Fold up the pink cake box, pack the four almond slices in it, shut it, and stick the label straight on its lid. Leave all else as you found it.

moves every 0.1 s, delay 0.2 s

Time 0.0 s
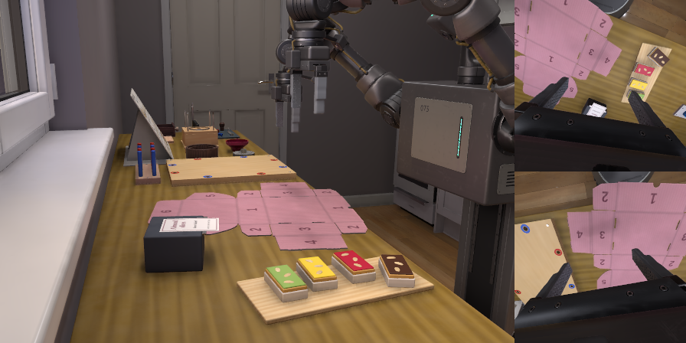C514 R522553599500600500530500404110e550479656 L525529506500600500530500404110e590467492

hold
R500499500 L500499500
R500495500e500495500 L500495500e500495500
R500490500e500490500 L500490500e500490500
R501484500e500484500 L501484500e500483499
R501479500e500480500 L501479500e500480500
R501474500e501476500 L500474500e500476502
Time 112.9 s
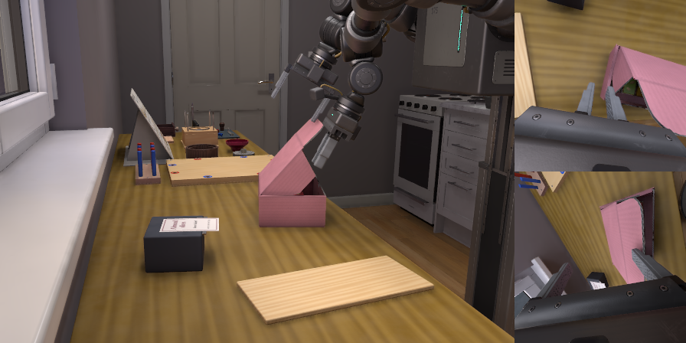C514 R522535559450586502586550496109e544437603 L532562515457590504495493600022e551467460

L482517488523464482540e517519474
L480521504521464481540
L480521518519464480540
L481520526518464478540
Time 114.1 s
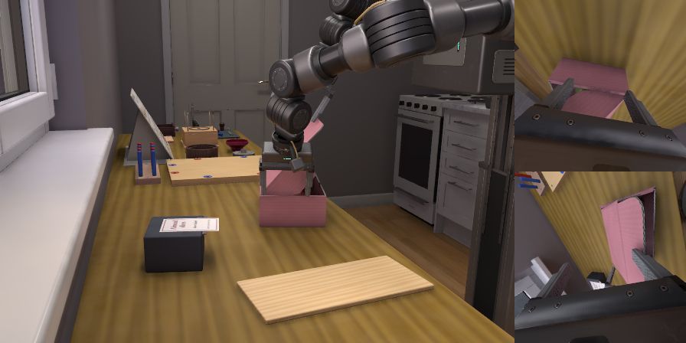C514 R522535559450587502586550496109e544437603 L515580522502591541400500505092e555492454

L500508500
L500508500
hold
hold
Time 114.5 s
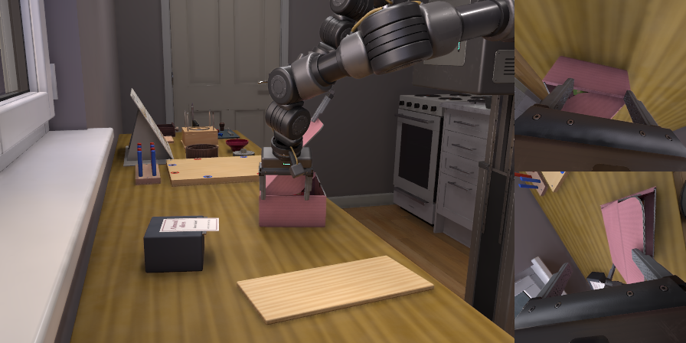C514 R522535559450586502586550496109e544437603 L515583523502591541400500505092e555494455

hold
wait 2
R497501501
R496502501
hold
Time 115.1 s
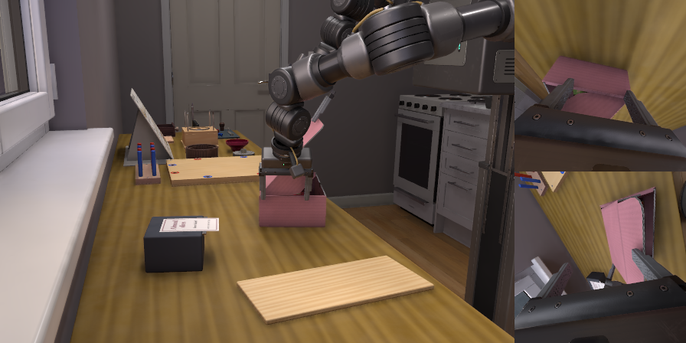C514 R523535559450586502586551496109e544437603 L515583523502591542400500505092e555494455

hold
hold
R512513495500499500500 L500509500
R525525490 L500510500
R533537486500498500500
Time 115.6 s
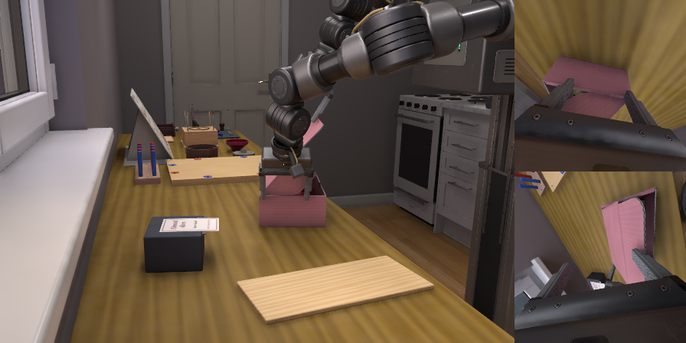C514 R522535559450586503586550496109e544438603 L515583523502591542400500505092e555494455

R531541485
R527546485e506536461
R523550486e507540463 Le499501503
R518555487e506545467
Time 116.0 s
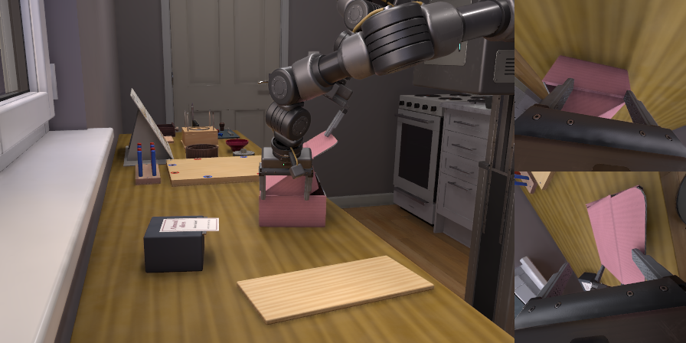C514 R532546555449586502586551498109e544446592 L515583523502591542400499505092e555495456

R512557487e504549474
R505552489e501549484
R499543491e497548495
R495537493e496542502
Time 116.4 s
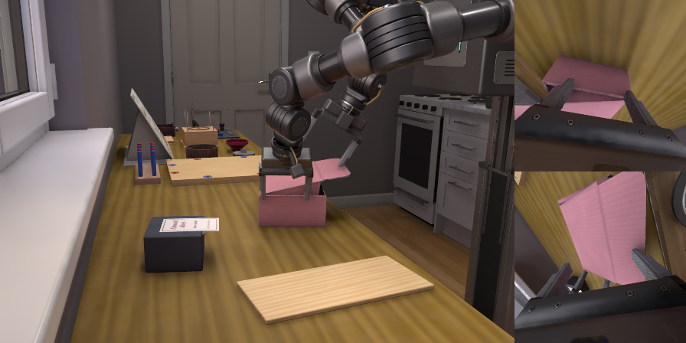C514 R540565550449586502586551498109e546462579 L515583523502591542400499505092e555494455

R494534494e496540505
R490527494e495535510
R488521496
R484515499
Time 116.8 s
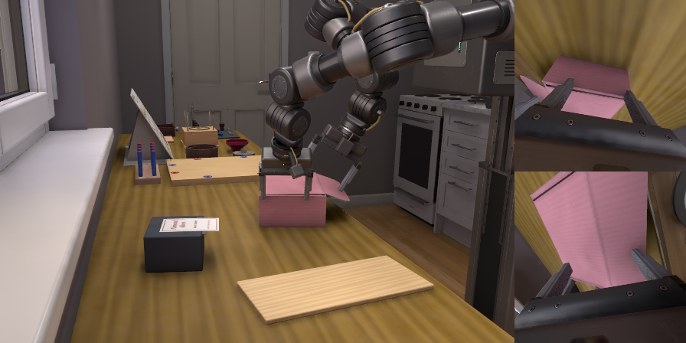C514 R540580548449586502586551498109e545478578 L515583523502591542400499505092e555494455

R484510500
R486501500499501499500
R489491500500501496500
R487482500500500492500
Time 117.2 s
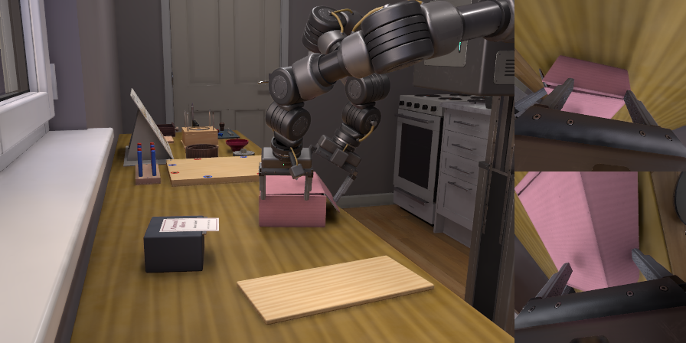C514 R536585547450587502587550498110e544485582 L515583523502591542400499505092e555494456

R487477501500500488500
R484473501499500486500 L501510499
R484472500499500485500
R484475500500500484500
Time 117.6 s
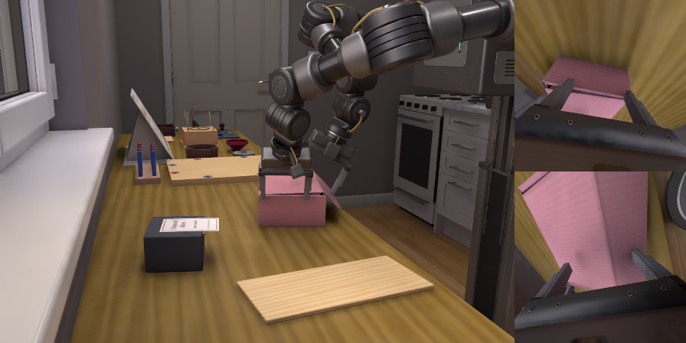C514 R533580547459591502591541497110e540480588 L515583523501591542400499505092e555494456

R486480500500500485500
R490489500500500489500
R494495499
hold
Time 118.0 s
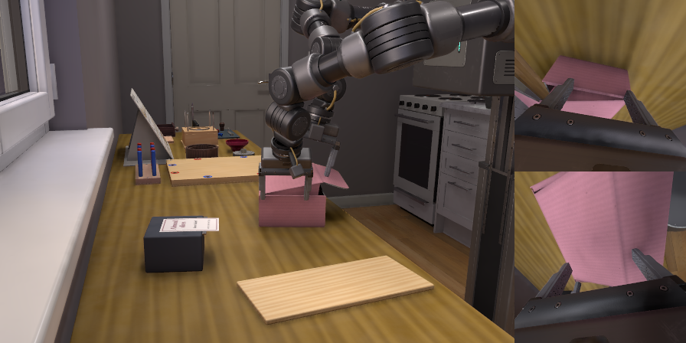C514 R529571547478598501598522497110e537473598 L515583523501591542400499504092e555494455

hold
hold
hold
R512499500e501495498
R525497500
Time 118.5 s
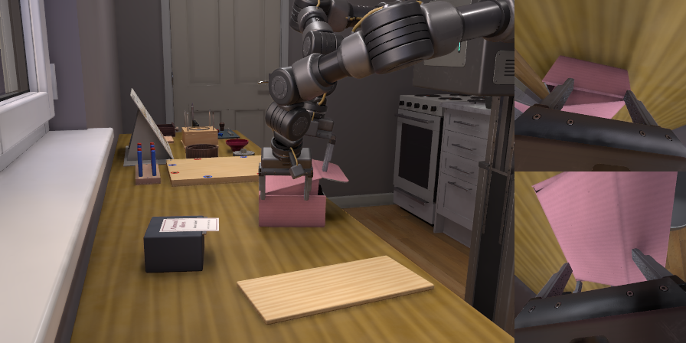C514 R527570547482598501598518497109e537472599 L515583523501591542400499504092e555494455

R536498499500500499500
R535502499
R529505500
R521506500500500498500
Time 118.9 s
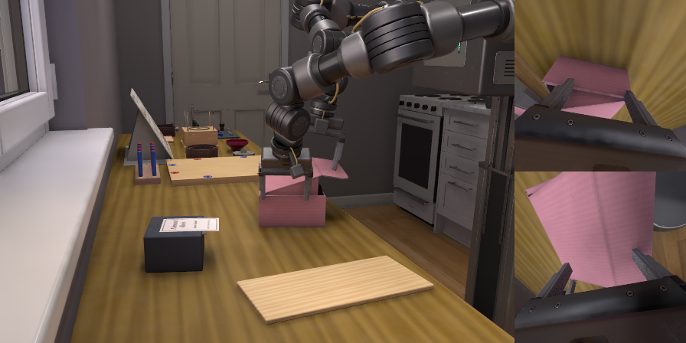C514 R535569547482598501598518497109e537470598 L515583523501591542400499504092e555494455

R511504500
hold
hold
R499501500
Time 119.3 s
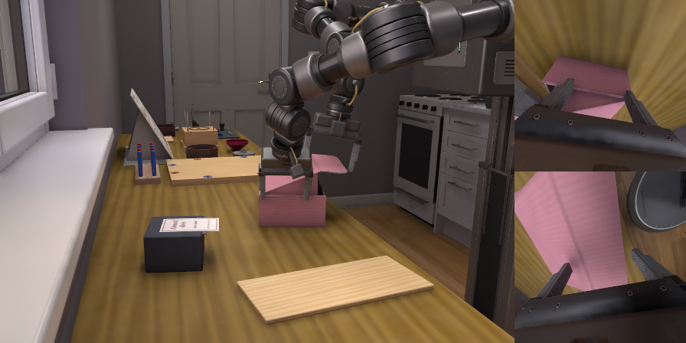C514 R544570546484599500599516497109e538472596 L515583523501591542400499504092e555494455

hold
R497500500500500497500
R494499500500500491500
R490497500500500487500
R487497500500500485500
R486499500
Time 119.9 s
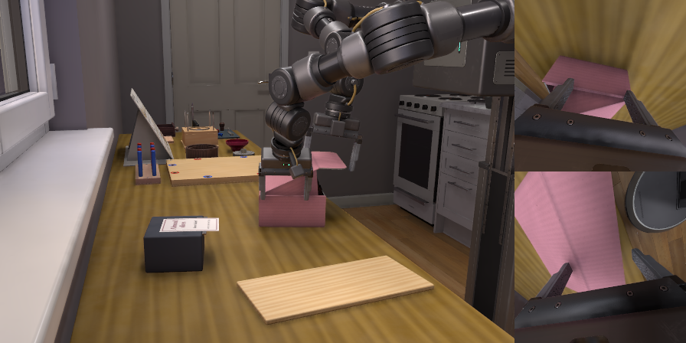C514 R544570547488599501599512497109e537472597 L515583523501591542400499504092e555494455

R487505500500500502500
R488509500500500512500e503497491
R488511500500500518500e505499485
R484510500500500518500
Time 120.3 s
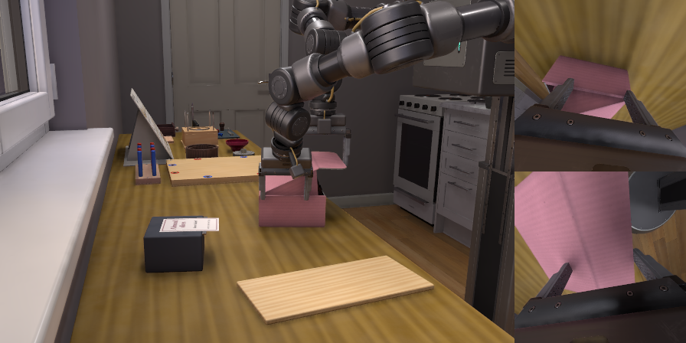C514 R540569547499600500600501497110e536473601 L515583523501591542400499504092e555494455

R481511500500500516500
R477511500500500511500
R474511500
R473511500500500501500
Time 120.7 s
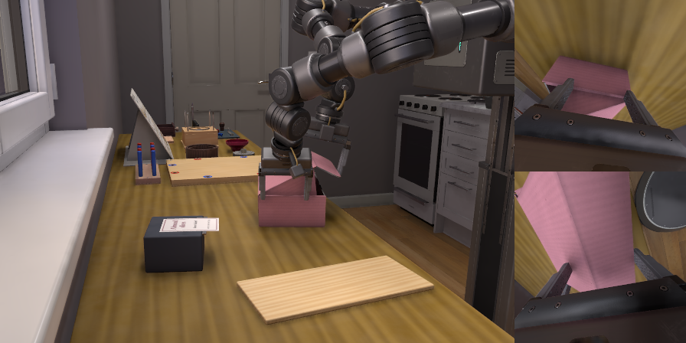C514 R536573547478598501598522497110e537473596 L515583523501591542400499504092e555494456

R474510500500500496500
R478510500500500494500
L502511499
hold
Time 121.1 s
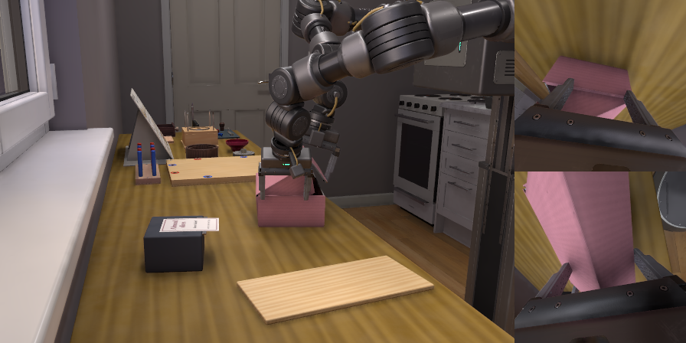C514 R528576547474597501597526498110e537476596 L515583523501591542400499504092e555494456

hold
R498502500
hold
R497504500500499497500
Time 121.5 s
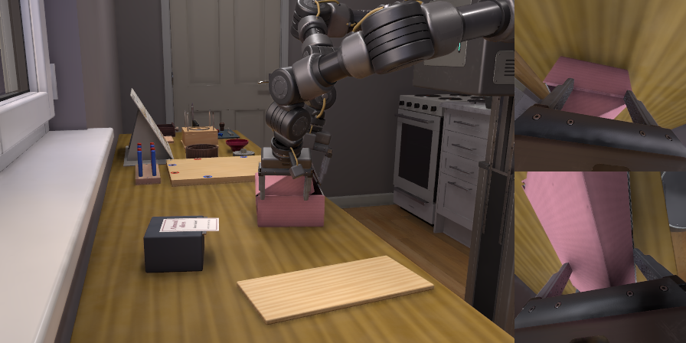C514 R525577547477597501597523498110e537477598 L515583523501591542400499504092e555494455

R496505499500497494500
R495507499500497492500
R496509500500498490500
R497511500500500489500
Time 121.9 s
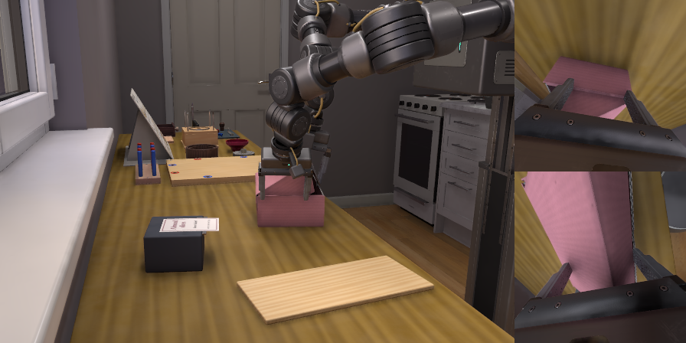C514 R524577547480598500598520499110e537477598 L515583523501591542400499504092e555494455

R498511500501500488500
R498508500
hold
hold
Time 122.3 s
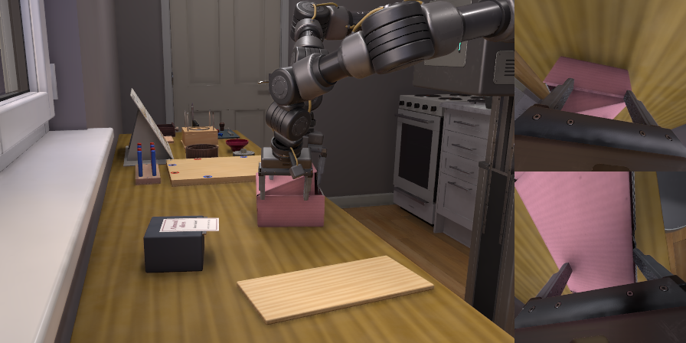C514 R523579547490600500600510500110e536479599 L515583523501591542400499504092e555494455

hold
R504505500
R510505500
R518504501500500500500e499499499
R525502501500500502500
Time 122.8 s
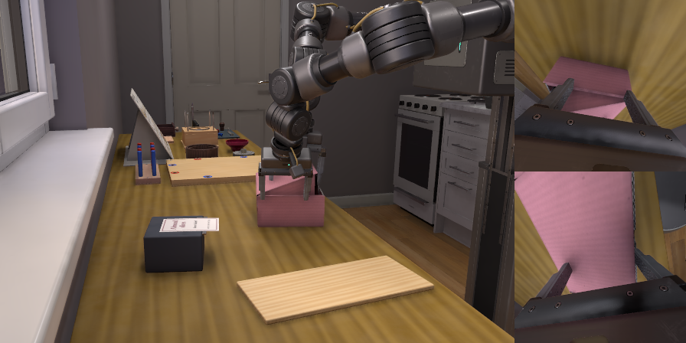C514 R523580547491600500600509500110e537479599 L515583523501591542400499504092e555494455

R529503500500499505500
R528506500500500507500
R521511500500500507500
R514514500500500506500
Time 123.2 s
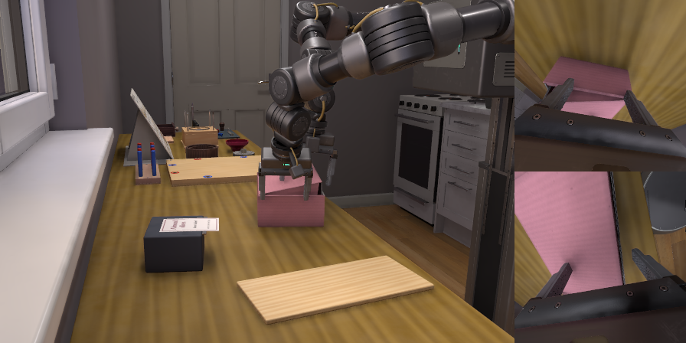C514 R531580547487599500599513500110e537479598 L515583523501591542400499504092e555494455

R505514500
R502513500
R499509500
hold
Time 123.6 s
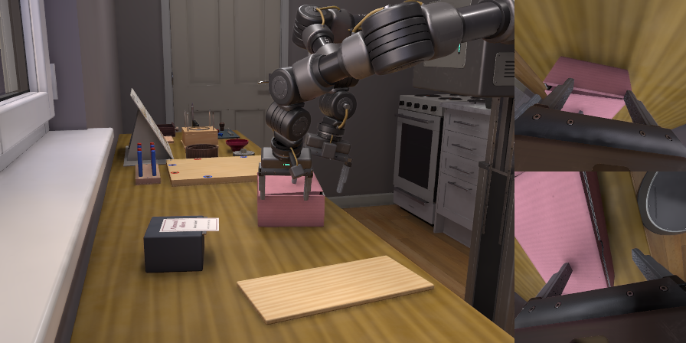C514 R538584547479598500598521500110e538482595 L515583523501591542400499504092e555494455

hold
R499485500
R499468500 L502508499
R498454499e498462505 L502498496
